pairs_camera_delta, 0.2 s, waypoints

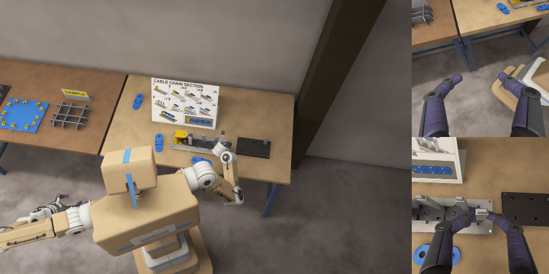R 104 31 2032, 12 -16 98, 99 14 -10, 13, tips 0 -14 144, 0 16 146. L -697 329 1787, 30 -19 94, 91 35 -22, 68, tips 0 43 146, 0 -42 147. Base. Camera 1895, -1 -50 -87

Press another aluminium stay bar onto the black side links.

R: position x=-51 y=-6 z=+2 rotation rx=+0.1 ry=-0.1 rz=-0.1 grip=-13 thumb thumb_x=+0 thumb_y=+29 thumb_z=-18 index index_x=+0 index_y=-44 index_z=-31 | L: position x=+0 y=+0 z=+0 rotation rx=+0.1 ry=+0.1 rz=+0.0 grip=+1 thumb thumb_x=+0 thumb_y=+1 thumb_z=+0 index index_x=+0 index_y=+0 index_z=+0 | base forward=+0 left=+0 turn_left=+0.0
